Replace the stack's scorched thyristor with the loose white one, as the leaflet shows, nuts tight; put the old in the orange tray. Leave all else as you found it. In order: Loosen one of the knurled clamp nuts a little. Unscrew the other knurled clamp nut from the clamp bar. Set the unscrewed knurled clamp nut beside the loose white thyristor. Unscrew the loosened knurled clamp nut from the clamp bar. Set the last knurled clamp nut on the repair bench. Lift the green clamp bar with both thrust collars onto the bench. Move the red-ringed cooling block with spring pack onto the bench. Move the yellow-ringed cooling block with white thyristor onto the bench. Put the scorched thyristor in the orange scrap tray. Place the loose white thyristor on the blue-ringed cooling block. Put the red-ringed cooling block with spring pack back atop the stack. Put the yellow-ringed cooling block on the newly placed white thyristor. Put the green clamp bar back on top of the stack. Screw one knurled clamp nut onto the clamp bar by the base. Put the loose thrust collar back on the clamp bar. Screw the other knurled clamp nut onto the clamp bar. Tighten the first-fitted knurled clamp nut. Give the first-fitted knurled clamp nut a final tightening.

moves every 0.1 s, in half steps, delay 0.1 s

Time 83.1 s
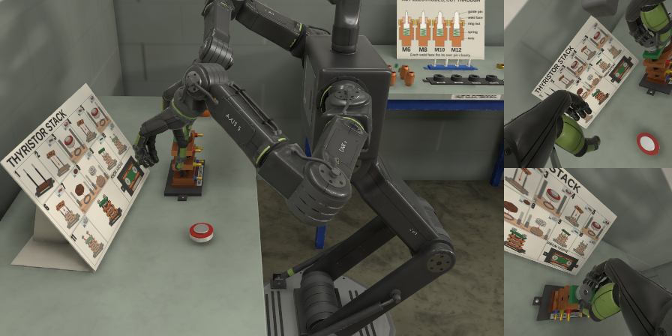C531 R458639541502600505408500540025t514527624i521568625m504566625r488561622l472564609e484575605 L457631482497600494592500460043t515482624i521424625m504424625r488423622l472421609e530614428

Rt506540482i499475491m501486495r500499500l501498500
Rt506539482i499474491
R500498503500498500500r500499500
R501498501500486500500
R501498501500474500500
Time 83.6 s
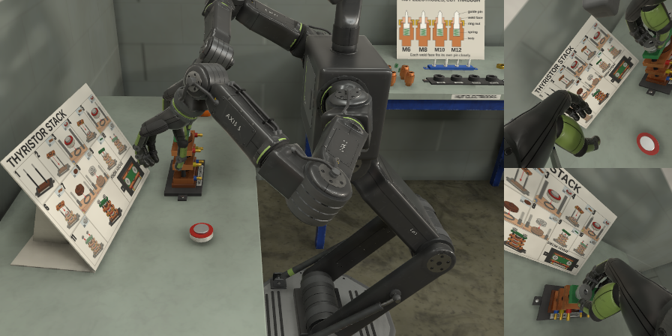C531 R458639541502600505407500536025t515527624i521568626m504566626r488560622l473562609e484575606 L457631482497600494592500460043t515482624i521424625m504424625r488423622l472421609e530614428

R500498503500466500500
R500498503499464501500
R500498500499462501500
R500498500499462501500t499539481i500473490m500489495
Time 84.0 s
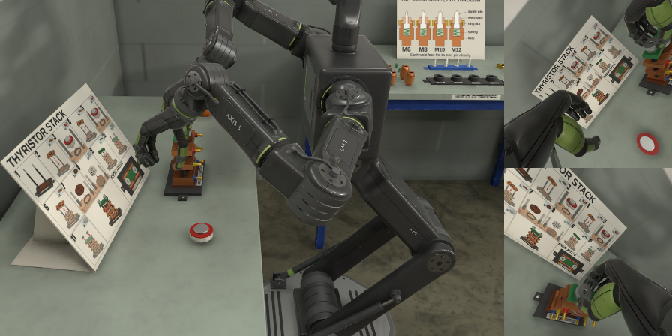C531 R458639542500600506401500511024t521527624i520569626m504564625r488560622l473562609e483575613 L457631482497600494592500460043t515482624i521424625m504424625r488423622l472421609e530614428

R500498497500460500500
R500498497500460500500t495539482
R500498500499462501500
R499498501499462501500t493537483
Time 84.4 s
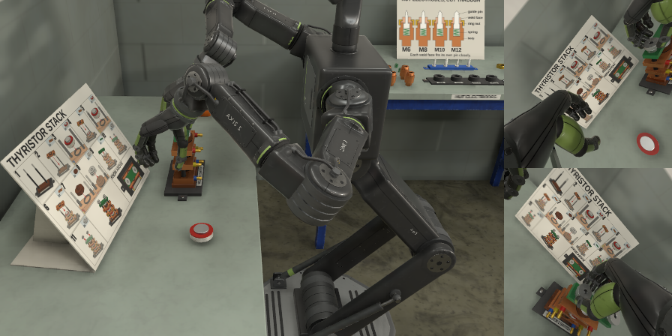C531 R458639542499600506401500487022t524529623i521568626m503563625r488560622l473562609e483576618 L457631482497600494592500460043t515482624i521424625m504424625r488423622l472421609e530614428

R500498500500460500500
R500498500500458500500t489537483
R500498500497458500500
R500498500497462500500t487537482
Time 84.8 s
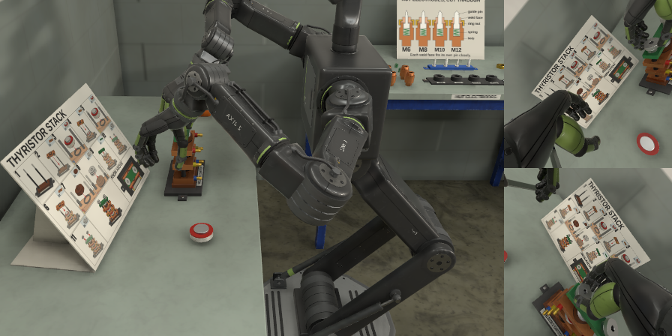C531 R458639541498600505410500457022t524529624i521568626m502563625r488560622l473562609e482580627 L457631482497600494592500460043t515482624i521424625m504424625r488423622l472421609e530614428

R499498501499476501500
Rm502487495
Ri498476490m502485494
R494496508500500500500
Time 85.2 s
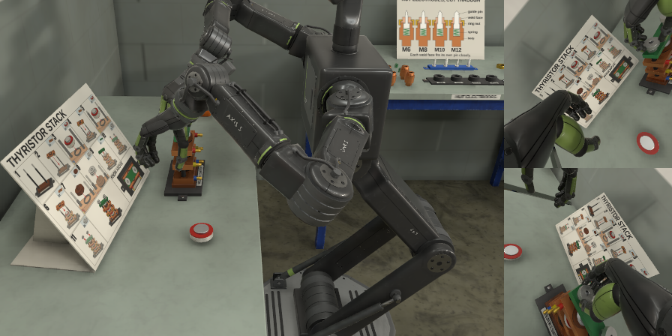C531 R459639540497600504415500448024t510527623i522565625m503567626r488560622l473562609e482582629 L457631481497600494592500461043t515482624i521424625m504424625r488423622l472421609e530614428

R494496508t504539483i498479492
hold
Rt503530489i497484495m501488496
Rt501511498i498495499m500496499
Rt500499500i499501500m500501500r500501500l500501500
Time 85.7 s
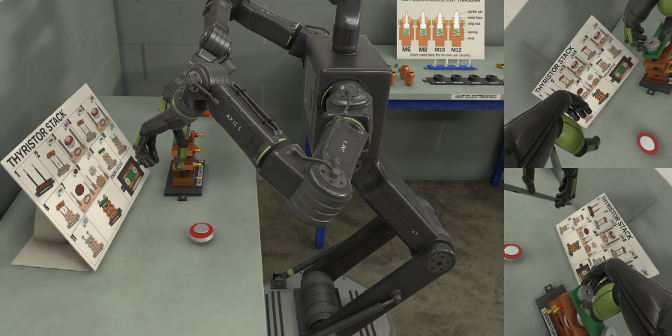C531 R459639540497600504415499447024t509527623i524565625m504567626r488560622l473562609e482582630 L457631482497600494592500461043t515482624i521424625m504424625r488423622l472421609e530614428

Rt500497500i500503500m500503500r500504500l500504500
R497498508t499496499i500505500m500505500r500506500l500506500
Rt502490500i499511500m500510500r500515500l499515500
Rt504492500i498511499m500507499l500512500 L506496503
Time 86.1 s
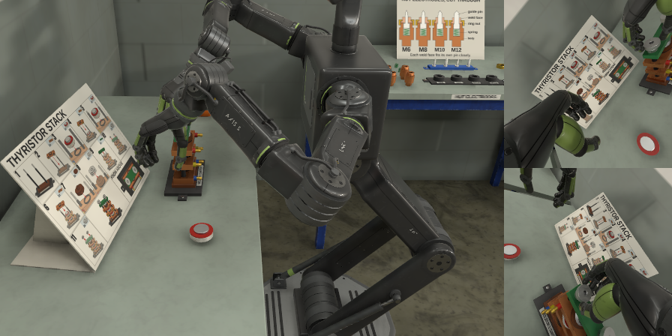C531 R457639542497600504415500448033t510522623i523570626m504571626r488565622l473567610e482582630 L456631482497600494592500460043t515482624i521424625m504424625r488423622l472421609e530614428

R504486499t504496501i498505500l500509500 L510488510
R504472504i499500500 L512482524
R502456528500504500500t502502500r500501500 L509486550
R500450558499510499500t501501500e526476547 L504492574
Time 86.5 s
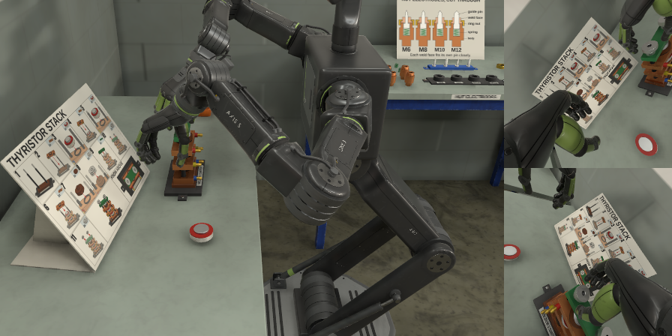C531 R458636542497600504414500448046t514516624i521577626m504577625r488576622l472578610e484579632 L458629485497600494592500461043t515482624i521424625m504424625r488423622l472421609e527614429

R499466586499514499500e532486569 L501496585499500501500
R498488605499518499500e534502581 L501498588
R497498613499520499500e539512590 L501498585
R497498613497520500500e545514587 L501498582
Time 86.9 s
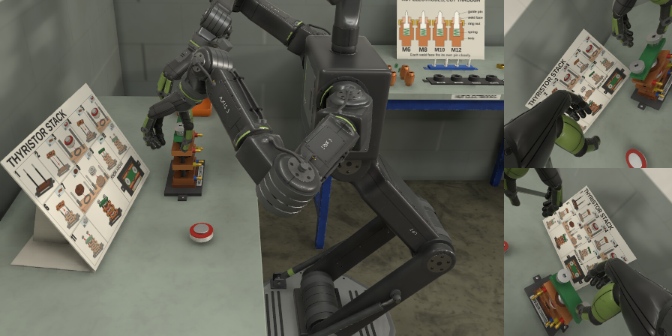C531 R457630561498600503409500458045t515517624i521576626m504577625r488577622l472578610e492579649 L458629503497600493592500460043t515482624i521424625m504424625r488423622l472421609e512613437

R499498612500520500500 L501498582
R499498609500520500500 L501496582
R499500609499520499500 L501498582
R499498612499520499500 L501498582
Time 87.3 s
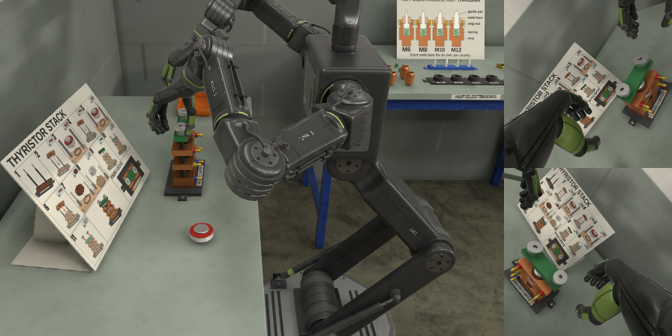C531 R456630584499600502404499472045t515517624i521576626m504577625r488577622l472578610e503584667 L458629520497600493592500461043t515482624i521424625m504424625r488423622l472421609e499612448

R499498612499520499500 L501498582
R499498612499520499500e569534561 L501498579
R498498610499520499500e570532552 L501498565
R498498602500518500500 L502498545
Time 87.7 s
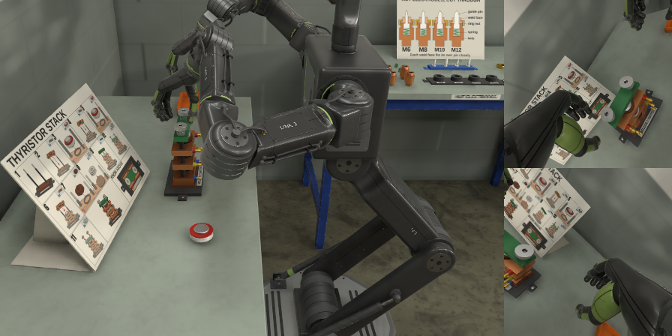C531 R456630608500600500401500487045t515517624i521576626m504577625r488577622l472578610e518592681 L458629537497600493592500460043t515482624i521424625m504424625r488423622l472421609e488610461

R500498581500516500500 L502498523
R502498557500512500500
R502498526
R501498507
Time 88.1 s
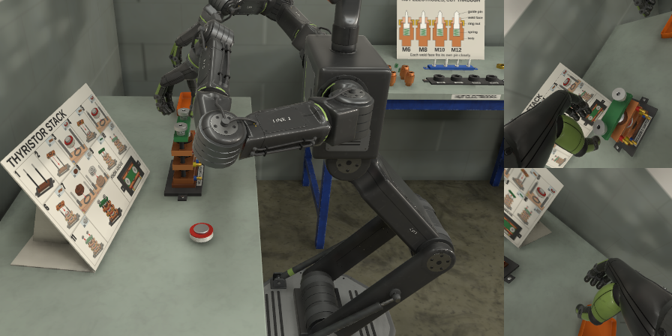C531 R455630623500600499400500497045t515517624i521576626m504577625r488577622l472578610e525596685 L458629542497600493592500461043t515482624i521424625m504424625r488423622l472421609e487609464

hold
hold
hold
hold
R503496494 L503498497
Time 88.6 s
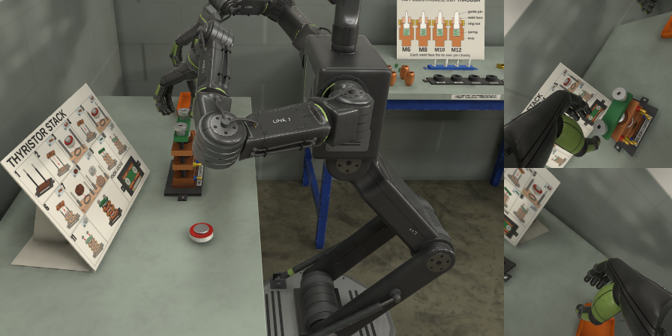C531 R455630625500600500400500497045t515517624i521576626m504577625r488577622l472578610e526597686 L458629542497600493592500460043t515482624i521424625m504424625r488423622l472421609e487609464

L503498494
hold
hold
hold
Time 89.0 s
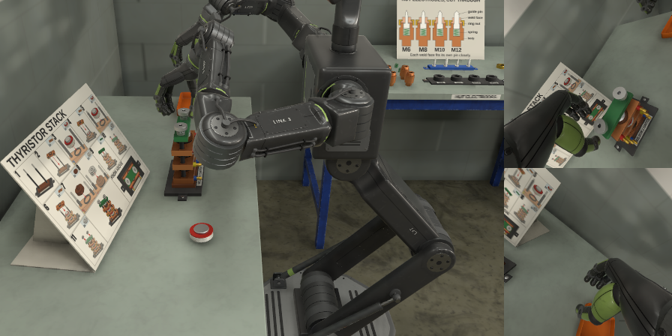C531 R455630624500600500400500497045t515517624i521576626m504577625r488577622l472578610e526597685 L458629542497600494592500460043t515482624i521424625m504424625r488423622l472421609e487609464

L501516501
L500536503
L501546501
L501540499e504520493
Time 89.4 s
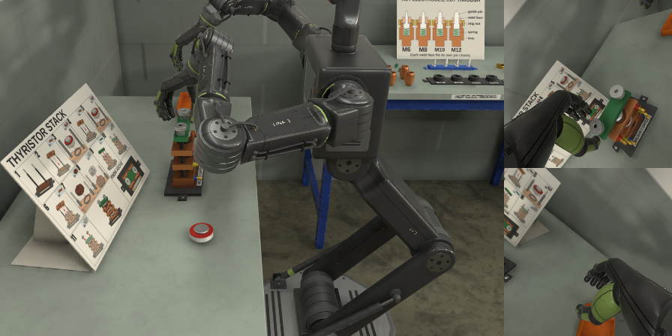C531 R455630624500600500400500497045t515517624i521576626m504577625r488577622l472578610e526597685 L458635542497600493592500461043t515482624i521424625m504424625r488423622l472421609e487613463

L501524499e504508490
Le502502496
hold
hold
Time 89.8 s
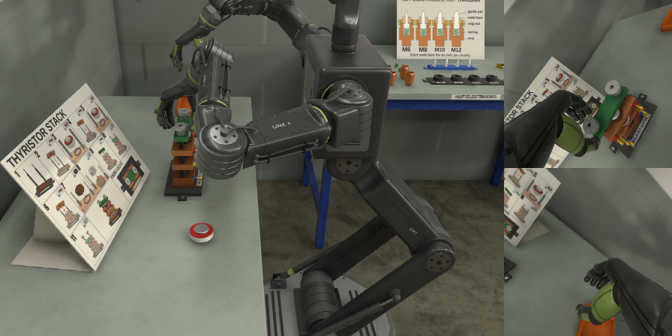C531 R455630624500600500400500497045t515517624i521576626m504577625r488577622l472578610e526597685 L458638542497600493592500460043t515482624i521424625m504424625r488423622l472421609e488614463

hold
hold
L493498507507500499500t500497500i500501500r500504500l500504500
L488500517514500495500t501488499i500506500m500503500
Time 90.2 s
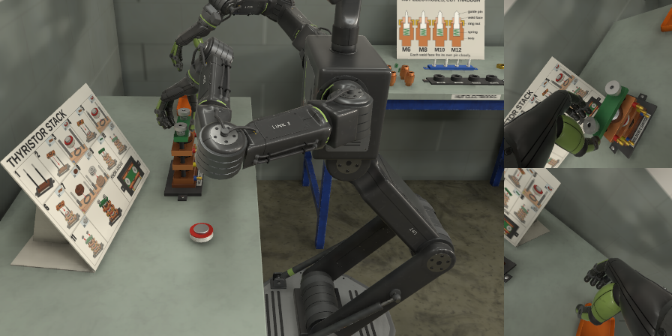C531 R455630624500600500400500497045t515517624i521576626m504577625r488577622l472578610e526597685 L457638543497600494592500460043t515482624i521424625m504424625r488423622l472421609e488614463

L502500528519500493500t500496500i500502500m500501500
L519500534517500495500t502484497i500506499m500503499r500503500l500503500
L533498523510500496500t502477494i500510498m500505499
L542498504t502476492i500513497m500508498r500501500l500499500
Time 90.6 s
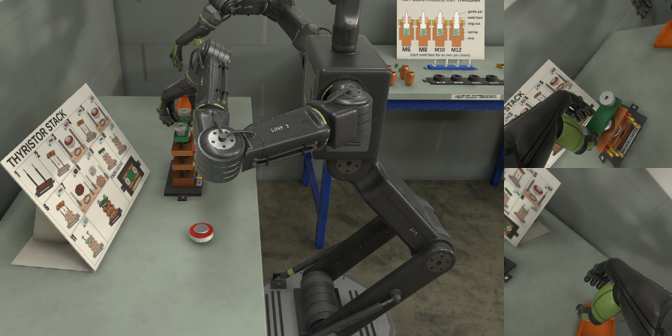C531 R455630624500600500400500497045t515517624i521576626m504577625r488577622l472578610e526597685 L460638550502600506592500461023t516468622i521432624m504427624r488428622l472427609e487617464

L529498484t499511502i500496501m500500501r500499500l500499500
L508498468
L494500456
L487500452r499508499
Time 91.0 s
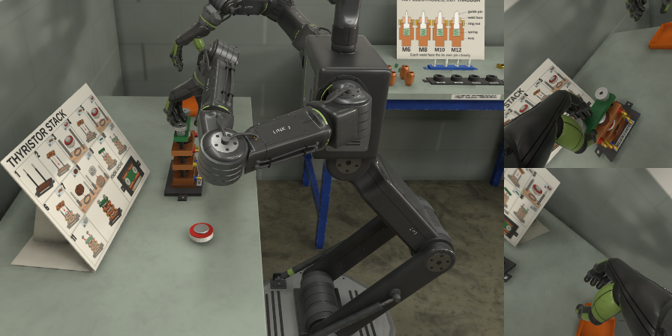C531 R455630625500600499400500497045t515517624i521576626m504577625r488577622l472578610e526597685 L462638546502600507591501459035t515476624i521428625m505425626r488420623l472425609e489618460

L487500449m499503500r499510498
L487500454m499508498r500508498
L481500468m499510498r500501500
L475500488i498510499r500498501
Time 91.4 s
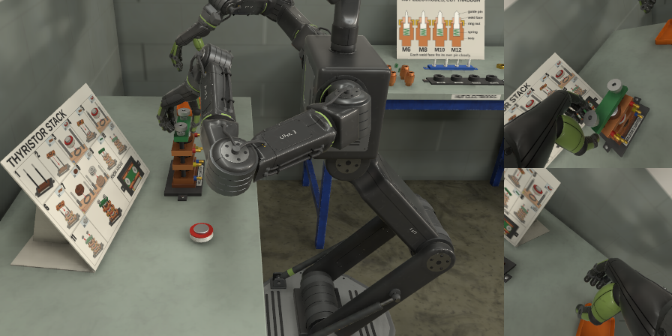C531 R455630624500600500400500497045t515517624i521576626m504577625r488577622l472578610e526597685 L458638538502600506592501460039t515479624i522421626m504428625r487430621l472426609e493619454

L473498512i499510499m500501500r500497501
L477498531i500503500m500498501
L492498538i500499500
L512498541t502497500
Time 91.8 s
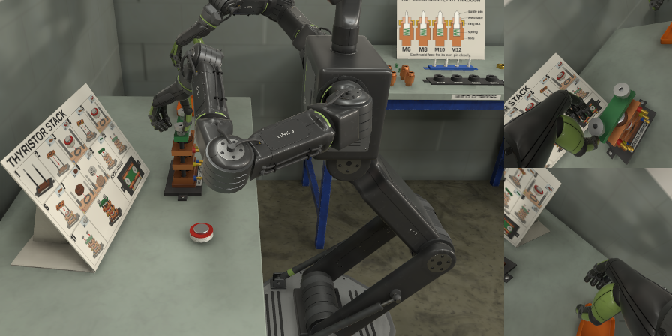C531 R455630624500600500400500497045t515517624i521576626m504577625r488577622l472578610e526597685 L454638542503600506592500461041t510485624i521430625m504428625r487427622l472426609e490619459

L524498543t506492500i500498500
L530498537t507489500
L539498521e493490513
L542498501t500499500
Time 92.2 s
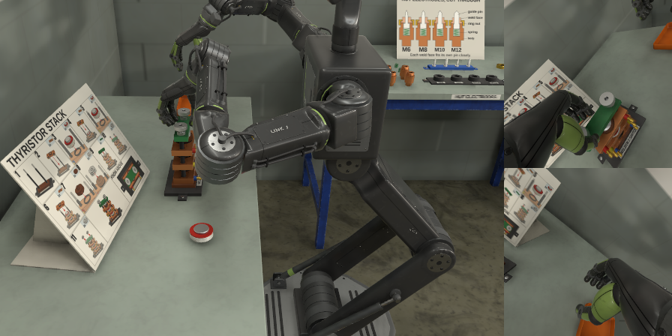C531 R455630624500600500400500497045t515517624i521576626m504577625r488577622l472578610e526597685 L459638550503600506592500460035t516478624i521428625m504428626r487427622l472426609e487618464

L527498479t499502500
L506498466
L492500457
L490500455r499508499
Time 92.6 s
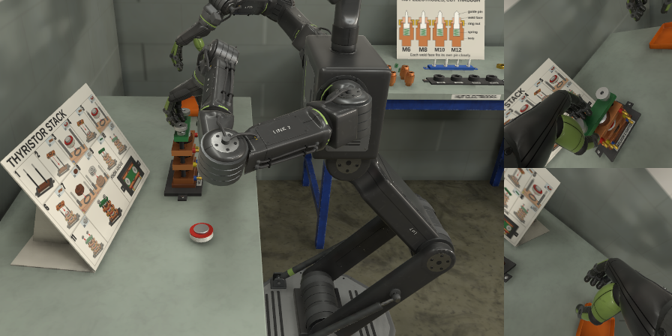C531 R455630625500600500400500497045t515517624i521576626m504577625r488577622l472578610e526597685 L462638546502600507592501460038t516479624i521428625m504423626r488421622l472426609e489618460

L490500452m500505499r500509499
L488500456m500509498
L481502468i499506499m500510497r500501500
L475502488i499510499m500507498r500498500
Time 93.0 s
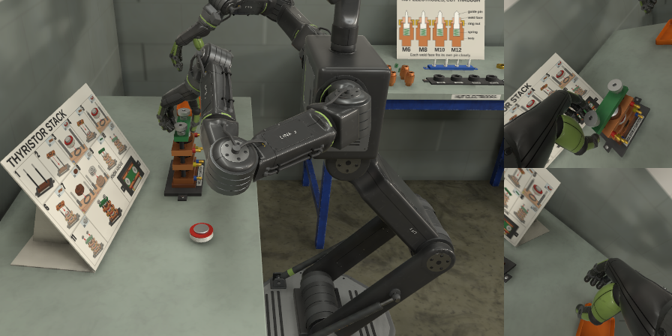C531 R455630624500600500400500497045t515517624i521576626m504577625r488577622l472578610e526597685 L458638538502600506592501460038t515479624i521422626m504429625r488430621l472426609e493619454

L473500512i499510499m499500500
L477498531i500503500m500498501
L495498538i500499500m500497501
L512498541
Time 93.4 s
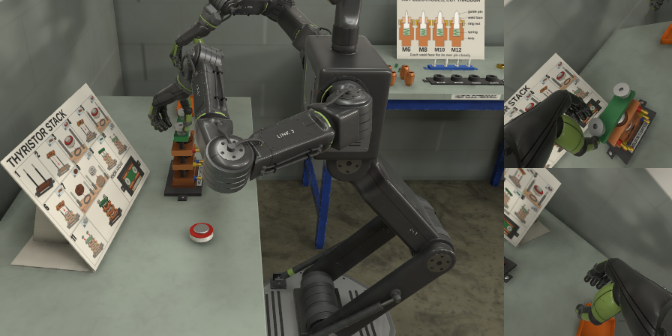C531 R455630624500600500400500497045t515517624i521576626m504577625r488577622l472578610e526597685 L454638542503600506592500461041t510485624i521430625m504429625r488427621l472426609e490618459

L523498542t505492500i500498500
L529496536t505489499
L539498521
L544498502t500499500
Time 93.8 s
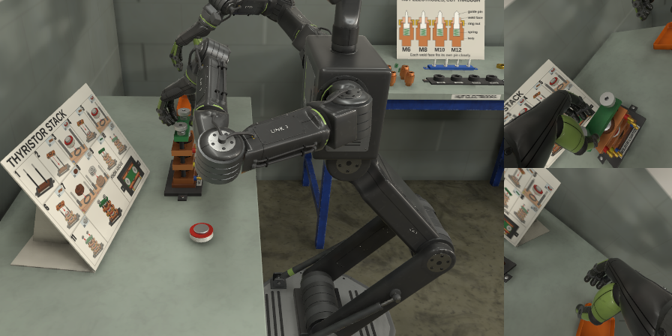C531 R455630625500600500400500497045t515517624i521576626m504577625r488577622l472578610e526597685 L460638550502600506592500461033t516477624i521428625m504428625r488427621l472426609e486618465

L529498481t499502500
L506498466e519496465
L492498457e522498465
L488498453r499508499e523504464
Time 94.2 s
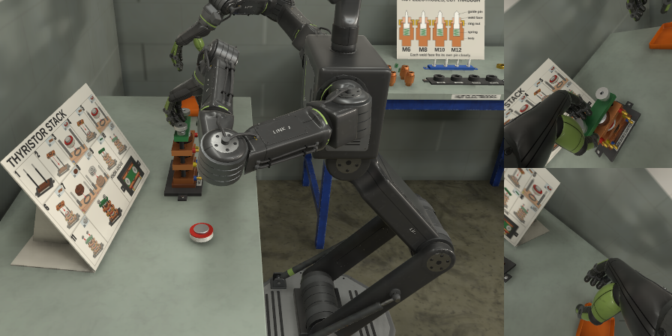C531 R455630625500600500400500497045t515517624i521576626m504577625r488577622l472578610e526597685 L462638546502600506592501460037t515478624i521428625m505424626r488421622l472426609e489617460

L490500452r500509499e523506467
L488500456t500500501m499508499r500506499
L481502471m500510498r500501500
L475502488i499509500r500498500
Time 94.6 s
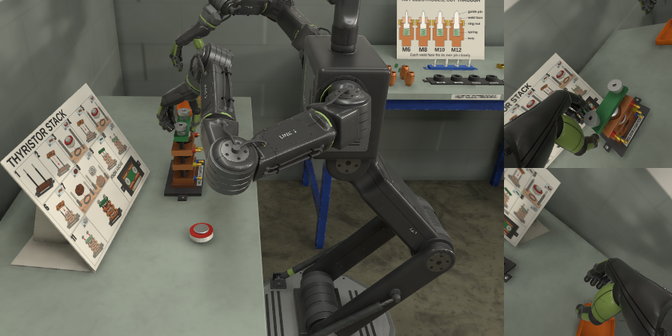C531 R455630624500600500400500497045t515517624i521576626m504577625r488577622l472578610e526597685 L458638538502600506592501460039t515479625i521422626m504428625r487430621l472426609e493618454

L471500511i499509500m500501500
L478498529i500504500m500498501
L495498538i500500499
L512498541i500498500
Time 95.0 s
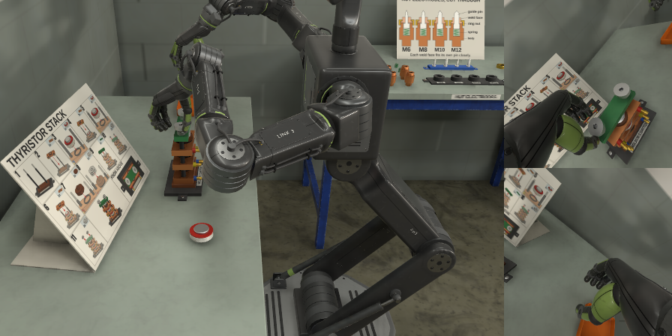C531 R455630624500600500400500497045t515517624i521576626m504577625r488577622l472578610e526597685 L454638542503600506592500461040t510485625i521430625m504428626r487427621l472426609e490618459

L523498542t506493499m500499500
L527498537t507490499
L538498522
L545498501t500499500
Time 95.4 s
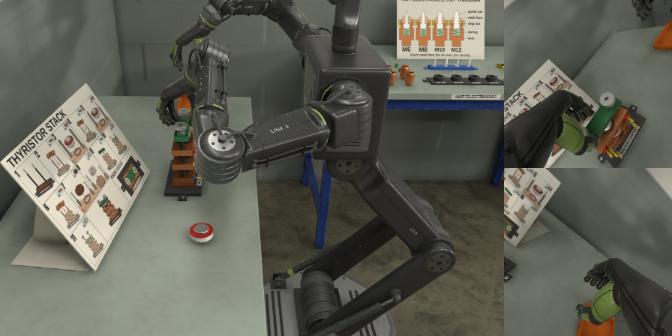C531 R455630624500600500400500497045t515517624i521576626m504577625r488577622l472578610e526597685 L459638550503600506592500460035t516478624i521428626m504428626r487427621l472426609e487618464

L529496481t499501500
L506496466
L492498457
L488500453r499508499
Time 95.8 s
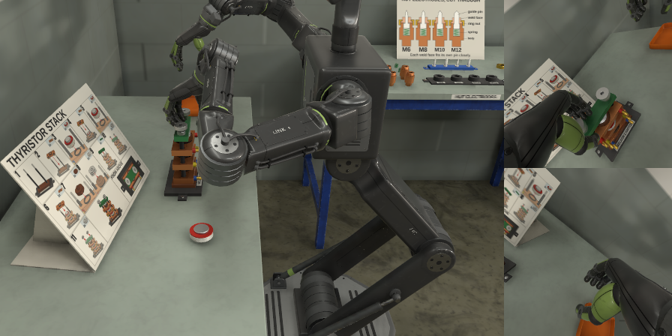C531 R455630625500600500400500497045t515517624i521576626m504577625r488577622l472578610e526597685 L462638545502600506592501460037t516478624i521428626m505424626r488421622l472426609e489618460

L488500453m499504499r500510499
L488500456m499509498
L482502470m500510498r501500500
L475502488i499509498m500507498r500498500
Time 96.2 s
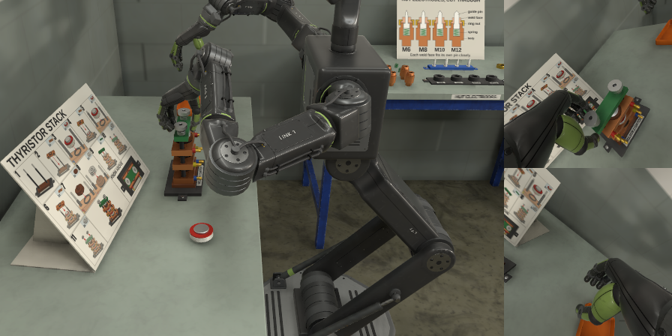C531 R455630624500600500400500497045t515517624i521576626m504577625r488577622l472578610e526597685 L458638538502600506592501460038t516478624i521421626m504429625r488430621l472426609e493619455

L471500511i499510498m500501500
L477498528i500504499m500498500e480490528
L493498539i500499501m500497501r500499500
L512498541
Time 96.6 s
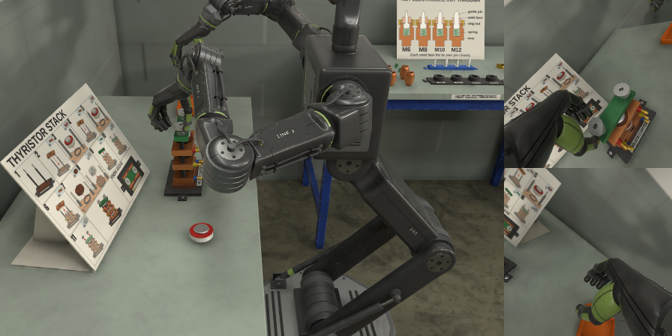C531 R455630624500600500400500497045t515517624i521576626m504577625r488577622l472578610e526597685 L454638542503600506592500461041t510485624i521430625m504429625r487428621l472426609e490618459

L523498542t505492500
L527496537t506490500
L539498521t502494500
L545498501t500499500
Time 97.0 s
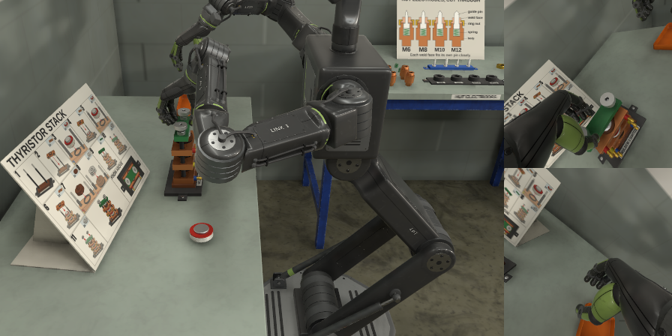C531 R455630625500600500400500497045t515517624i521576626m504577625r488577622l472578610e526597685 L460638550502600506592500461034t516477624i521428626m504428625r488427621l472426609e486617465

L529498481t499501500
L506498466t499502500
L492498457r500505500
L487500454r499509499
